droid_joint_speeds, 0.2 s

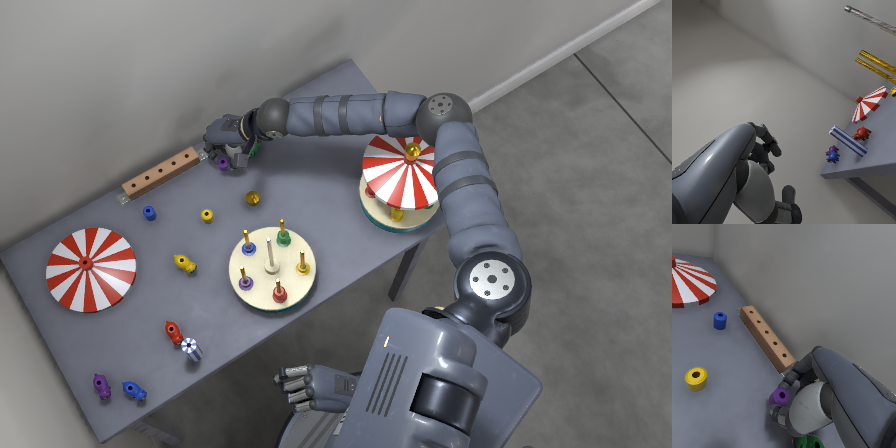R joints 74 46 -95 76 78 -32 25, 651 -235 845, -5 19 -98, 97 24 0, 9, tips 15 29 124, 15 62 126, 6 44 65, -10 41 58, -21 40 52. L joints -21 -2 -75 113 -115 -105 56, 240 44 931, 51 61 -60, -63 -21 -75, 25, tips 16 -19 107, 17 -75 107, 6 -43 74, -10 -40 66, -21 -39 59. Torso joints 708. Base. Camera 104 154 2216, 19 -30 -94, -77 -63 4

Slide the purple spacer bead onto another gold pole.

[0.17, 0.21, 0.12, 0.48, 0.33, -0.28, -0.53, 1.00, 0.000, 0.000, 0.000, 0.000, 0.000, 0.000, 0.000, 0.000, -0.007, 0.000, 0.001, -0.006, 0.000, 0.000, 0.000, 0.00, 0.00, 0.00, 0.00, 0.00, 0.00, 0.00, 0.74, 0.000, 0.000, 0.000, 0.000, 0.000, 0.000, 0.000, 0.000, 0.000, 0.000, 0.000, 0.000, 0.000, 0.000, 0.000, 0.000, 0.000, 0.000, 0.00]
